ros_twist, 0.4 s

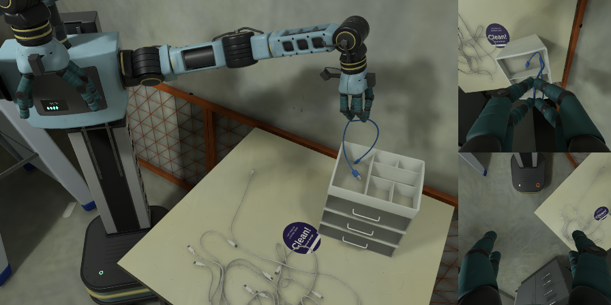R 403 77 1306, 0 0 -100, 0 100 0, 112, tips 19 -66 131, 19 66 131, -19 66 131, -19 -66 131. L 357 774 1150, 14 26 -96, -65 75 11, 0, tips 19 4 132, 19 -6 133, -19 -7 133, -19 7 133. Camera 1040 300 1698, -73 13 -67, 18 98 0

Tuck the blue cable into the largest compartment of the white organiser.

right_twist: {linear: {x: 0.000, y: 0.000, z: 0.000}, angular: {x: 0.00, y: 0.00, z: 0.00}}
right_gripper: {position: 0.112}
right_thumb: {thumb_x: 0.000, thumb_y: 0.000, thumb_z: 0.000}
right_index: {index_x: 0.000, index_y: 0.000, index_z: 0.000}
right_middle: {middle_x: 0.000, middle_y: 0.000, middle_z: 0.000}
right_ring: {ring_x: 0.000, ring_y: 0.000, ring_z: 0.000}
left_twist: {linear: {x: 0.009, y: 0.011, z: -0.031}, angular: {x: 0.13, y: 0.19, z: -0.66}}
left_gripper: {position: 0.000}
left_thumb: {thumb_x: 0.000, thumb_y: 0.000, thumb_z: 0.000}
left_index: {index_x: 0.000, index_y: 0.000, index_z: 0.000}
left_middle: {middle_x: 0.000, middle_y: 0.000, middle_z: 0.000}
left_ring: {ring_x: 0.000, ring_y: 0.000, ring_z: 0.000}
